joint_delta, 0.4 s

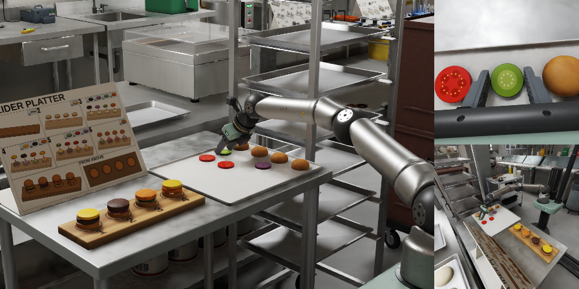R joints 28 74 54 37 127 -44 1, 882 -174 21, 63 0 -78, 0 -100 0, 46. Torso joints 460. Camera -555 1243 725, 68 -66 -32, -69 -72 0

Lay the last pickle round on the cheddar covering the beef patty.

R494487511480505472490499
